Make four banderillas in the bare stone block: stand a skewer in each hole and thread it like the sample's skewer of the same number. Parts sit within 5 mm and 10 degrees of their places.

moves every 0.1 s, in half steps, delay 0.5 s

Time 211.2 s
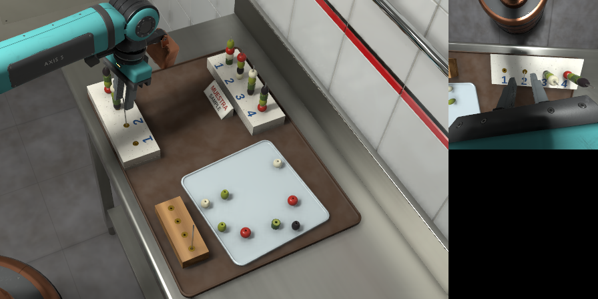C552 R456753475485598487432500574028

R563474434496520505500
R580504416494524506500
R588528406495528508500
R590542405495528508500
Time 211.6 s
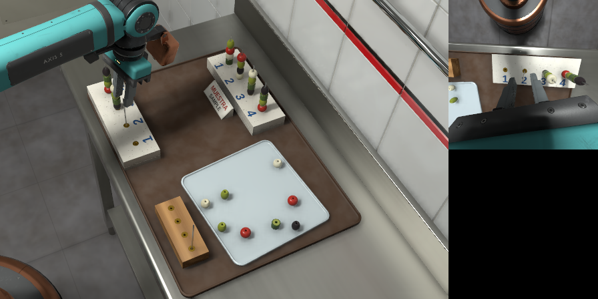C552 R456750475485598487432500574028

R588548406495528508500
R586554407494526506500
R586556410494526506500
R586558410495526508500
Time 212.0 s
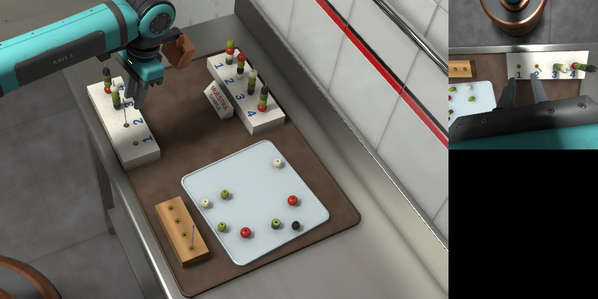C552 R465744466482597487440500580028

R584560411495526508500
R582562412495526508500
R578564417495524508500
R566560431497520507500
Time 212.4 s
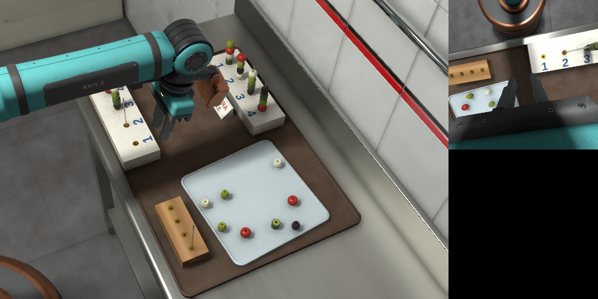C552 R480752451475596488454499589028

R547550450498514504500
R526534470498508501500
hold
hold
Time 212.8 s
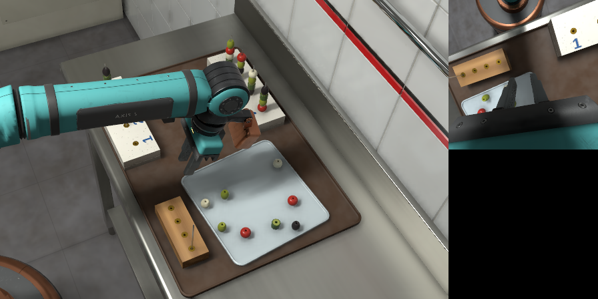C552 R495762436469594490468499595028

hold
hold
hold
hold
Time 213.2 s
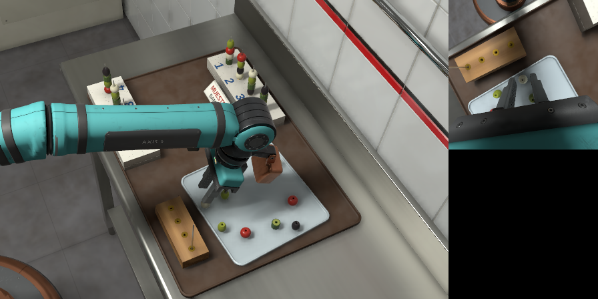C552 R504771426465593492477500597028

hold
R497496502
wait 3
R497514499
R497530499
R498540501
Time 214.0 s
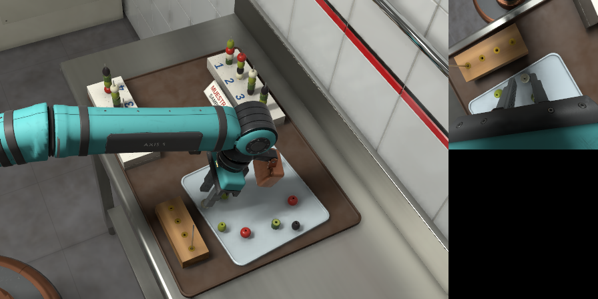C552 R505772426465593492478500597028

R498538501
R497524502
R497512499
hold
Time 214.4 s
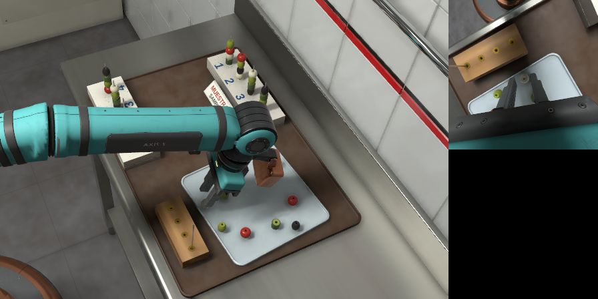C552 R504773426465593492478500597028

R497498499500502500497
hold
R497496499500500500497
hold
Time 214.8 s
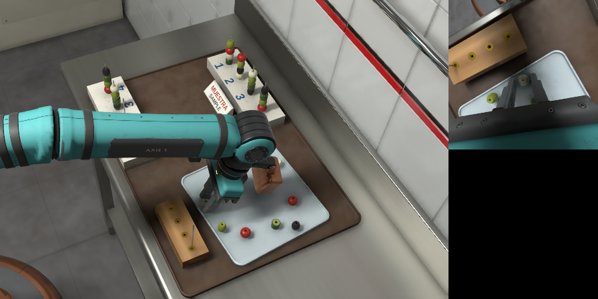C552 R505779426465593492478500597028

R497496499500500500497
hold
R498498501500500500497
hold
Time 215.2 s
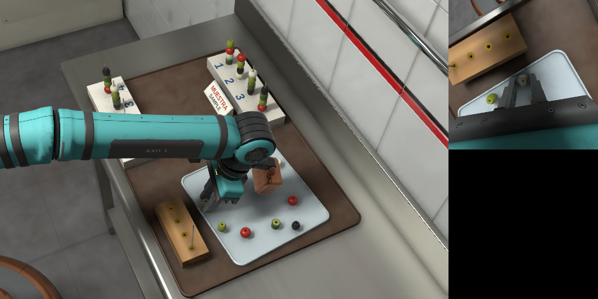C552 R505780426465593492478500598022

hold
R496498500500500500496
R496498500500500500509
hold
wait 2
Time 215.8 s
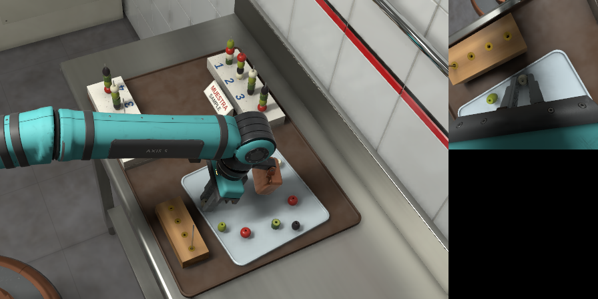C552 R505780426465593492478500598019

hold
R493476504
R487454513
R469428533
R449414555
R432416572
R422422583
R415432592
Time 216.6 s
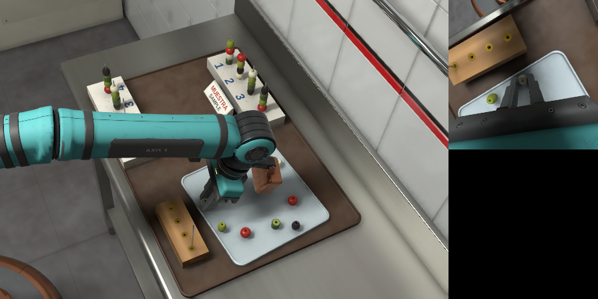C552 R504778426464593492478500598019

R413440595
R410446598
R409450596
R408452599
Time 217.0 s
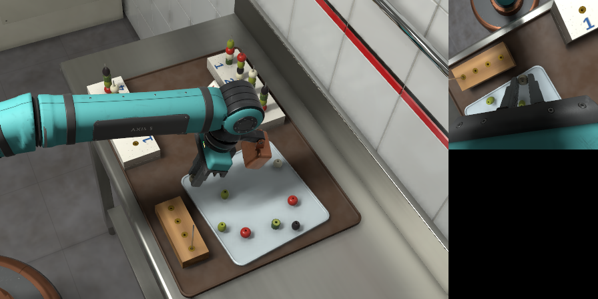C552 R496765435465593492478500598019

R408454599
R411456596
R414460590
R432468572
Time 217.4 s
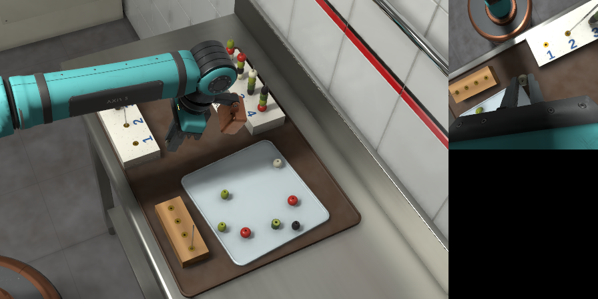C552 R482755451465593491478501597019

R450478552
R471488529
R487494513
hold
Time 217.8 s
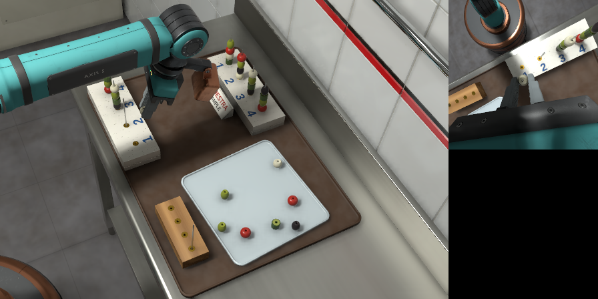C552 R467748468465593491478501597019

hold
hold
hold
hold
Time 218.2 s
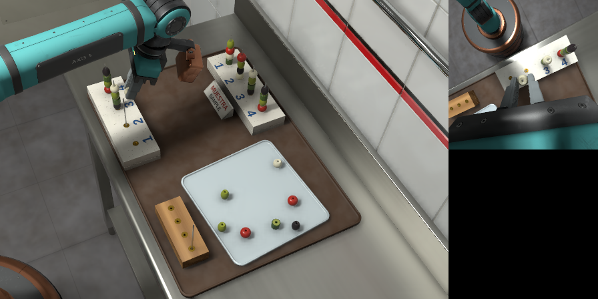C552 R460745476465593492478500598019

R499498498
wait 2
R491500496
R482502494
R479504492
R480506494
R488510496
R492514498
R497516499
